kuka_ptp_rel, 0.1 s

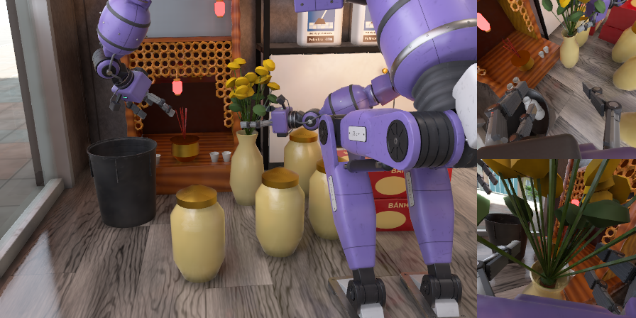R joints 87 16 -71 53 -132 -21 -2, 690 306 327, 47 88 -10, 88 -47 0, 128. L joints 69 107 -99 68 -145 -62 -140, 510 616 416, 54 -50 -68, -68 -73 0, 104. Torso joints 31. Camera -954 480 740, 94 -8 -32, -9 -100 -1

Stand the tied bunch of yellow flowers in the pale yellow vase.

R: PTP_REL {A1 -0.73, A2 0.90, A3 0.87, A4 2.03, A5 0.25, A6 1.45, A7 -1.10}
R: GRIP(127.6)
